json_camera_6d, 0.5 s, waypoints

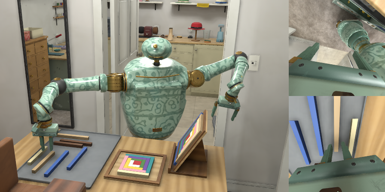R -470 251 1489, -2 94 34, -100 -1 -2, 28. L 454 119 1783, -21 84 49, -98 -20 -7, 110. Base. Camera 806, 2 -94 -33
{"right": {"position": [-0.470, 0.251, 1.489], "rotation": [0.014, 0.336, -0.942, -1.000, -0.015, -0.020], "gripper": 0.028}, "left": {"position": [0.454, 0.119, 1.783], "rotation": [-0.037, 0.498, -0.866, -0.977, -0.201, -0.074], "gripper": 0.110}, "base": [0.000, 0.000, 0.000]}

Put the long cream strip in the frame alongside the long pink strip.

{"right": {"position": [-0.524, 0.274, 1.516], "rotation": [-0.199, 0.318, -0.927, -0.980, -0.088, 0.180], "gripper": 0.028}, "left": {"position": [0.454, 0.119, 1.783], "rotation": [-0.037, 0.499, -0.866, -0.977, -0.200, -0.073], "gripper": 0.110}, "base": [0.000, 0.000, 0.001]}
